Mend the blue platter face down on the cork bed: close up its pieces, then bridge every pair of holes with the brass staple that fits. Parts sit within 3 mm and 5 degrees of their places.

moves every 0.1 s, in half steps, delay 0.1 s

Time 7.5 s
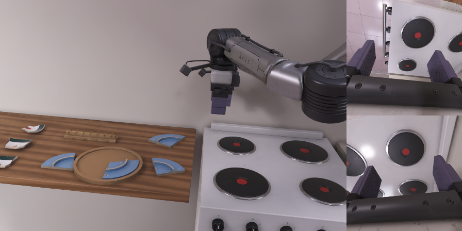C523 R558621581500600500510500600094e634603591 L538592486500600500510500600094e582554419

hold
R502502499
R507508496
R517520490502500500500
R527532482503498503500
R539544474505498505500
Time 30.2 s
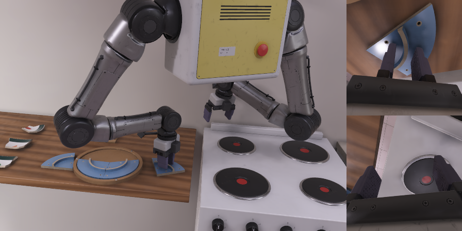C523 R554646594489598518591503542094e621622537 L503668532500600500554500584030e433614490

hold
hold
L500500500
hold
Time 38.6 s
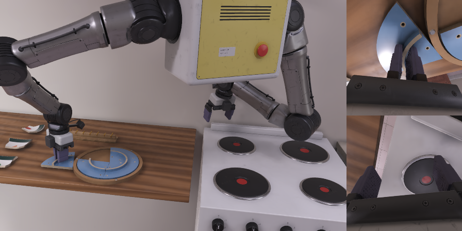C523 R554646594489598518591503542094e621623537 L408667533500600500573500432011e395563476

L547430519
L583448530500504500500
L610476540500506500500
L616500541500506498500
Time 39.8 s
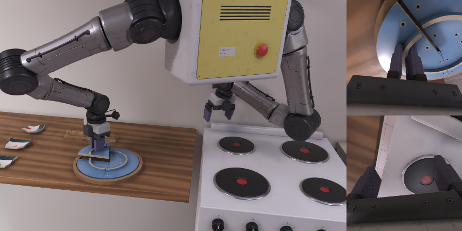C523 R554646594489598518591503542094e621623537 L438661544500600500571500429011e397573486

hold
L500502500
L500508500
L500514498
L503516497
L503516497
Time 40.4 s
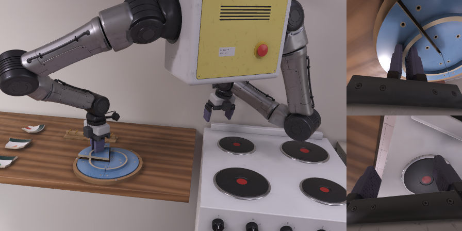C523 R554646594489598518591503542094e621623537 L438663544500600500571500429011e398574487

L500512498
L500510500
L500506500
L500504498
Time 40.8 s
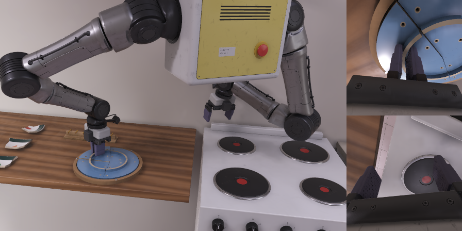C523 R554646594489598518591503542094e621623537 L439666543500600500571500429011e399576487

hold
L500500500
L500500500
hold
L500500500500498500511
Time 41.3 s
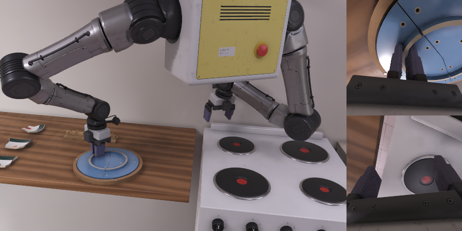C523 R554646594489598518591503542094e621623537 L439667543500600500571500429011e399576487

hold
hold
hold
hold
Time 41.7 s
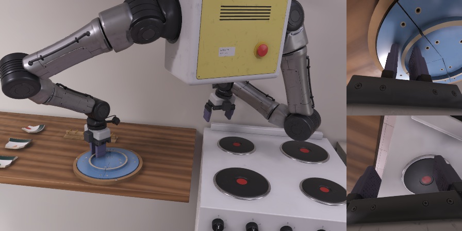C523 R554646594489598518591503542094e621623537 L439667543501600500571499430022e399576487

hold
L500494500
L500482500
L497470514500494500500
L491464537500484502500
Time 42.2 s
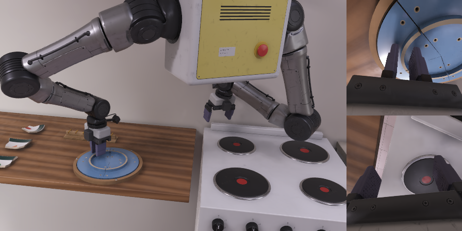C523 R554646594489598518591503542094e621623537 L439664543501600500572499430022e398575487

L486466569500470500497
L482476596500456500500
L478488614500448500500
L478498622500444500500e520528581
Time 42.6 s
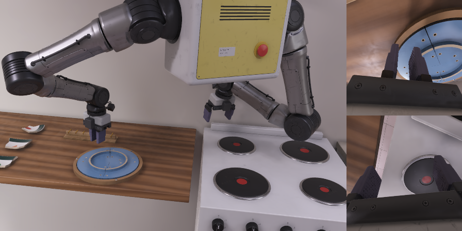C523 R554646594489598518591503542094e621623537 L436658559500600500586500450022e399576493

L480506614502448500500
L481512600501454502500
L485520573500466502500
L491526547500478500500
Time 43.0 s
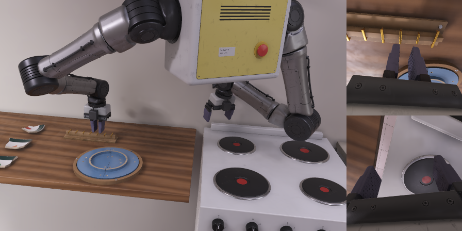C523 R554646594489598518591503542094e621623537 L432660581500600500599500483019e404582509

L495526521500490500500
L499522506502496500500
L500512500
hold
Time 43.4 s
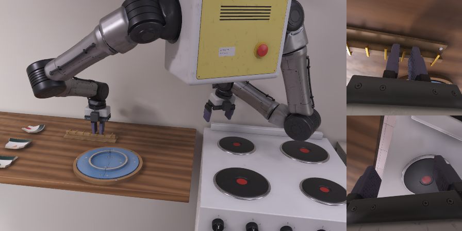C523 R554646594489598518591503542094e621623537 L431665586500600500600500491019e407586514

hold
L498502500500500500481
hold
hold
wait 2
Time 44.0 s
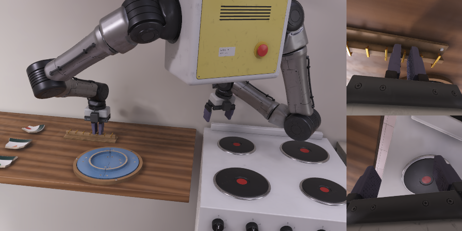C523 R554646594489598518591503542094e621623537 L430665586500600500600500491010e407586514

hold
hold
hold
L502494499
L502478499
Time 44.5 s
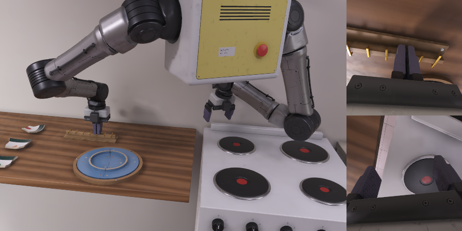C523 R554646594489598518591503542094e621623537 L430665586500600500600500491003e407586514

L513468480500496500500
L531468446500488500500
L554478410498482500500
L565486390498476500500
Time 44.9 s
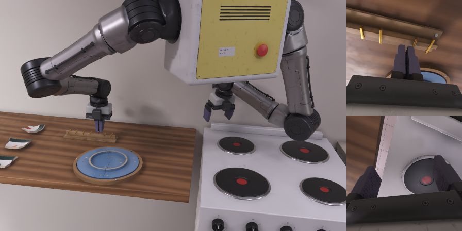C523 R554646594489598518591503542094e621623537 L435659578500600501600500496003e405584509

L568494384500474500500e488494429
L569500380500474500500
L568504382500476498500
L567508386499476498500
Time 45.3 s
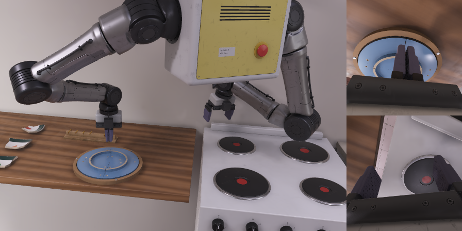C523 R554646594489598518591503542094e621623537 L449658554500600500599500514003e403583495

L558514403498478500500
L543520430500484500500
L526520459500490500500
L510520482
